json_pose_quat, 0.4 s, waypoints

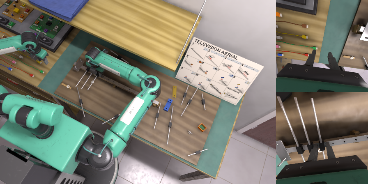R 517 69 63, -1 0 -100, 1 -100 0, 26. L 412 383 122, 1 0 -100, 1 -100 0, 40. Base. Camera 8 -413 1343, 37 15 -92, 45 -89 4
{"right": {"position": [0.517, 0.069, 0.063], "rotation": [0.002, 1.000, 0.003, -0.004], "gripper": 0.026}, "left": {"position": [0.412, 0.383, 0.122], "rotation": [0.002, 1.000, 0.004, 0.006], "gripper": 0.040}, "base": [0.000, 0.000, 0.000]}

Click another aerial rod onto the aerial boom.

{"right": {"position": [0.512, 0.030, 0.090], "rotation": [0.003, 1.000, 0.014, -0.005], "gripper": 0.032}}
